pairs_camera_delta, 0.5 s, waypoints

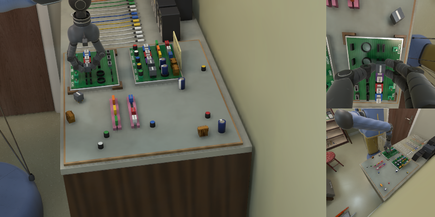R -279 -160 1990, 0 78 63, -99 8 -10, 21, tips 0 -23 176, 15 20 178, -15 21 177. Base. Camera 1112, -3 -81 -59

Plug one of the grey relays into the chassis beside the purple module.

position x=-1 y=+6 z=+5 rotation rx=+0.3 ry=+0.7 rz=+0.3 grip=-15 thumb thumb_x=+0 thumb_y=+10 thumb_z=-4 index index_x=+0 index_y=-10 index_z=-3 middle middle_x=+0 middle_y=-8 middle_z=-3 | base forward=+0 left=+0 turn_left=+0.0
